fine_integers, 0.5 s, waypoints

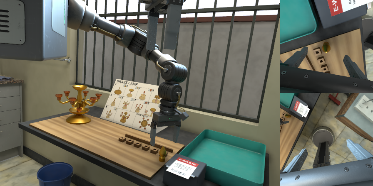R 351 -164 466, 0 0 -100, 0 -100 0, 110. L 521 159 102, 0 1 -100, -98 -22 0, 100. Camera 215 -570 437, 24 95 -18, 97 -23 8
35051,-16419,46598,-31397,0,-19,11000,52144,15942,10208,-24475,19657,85,9997

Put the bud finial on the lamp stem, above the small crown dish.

35050,-16412,46596,-31396,30,-18,11000,52145,15984,4186,-24501,19613,-80,5235
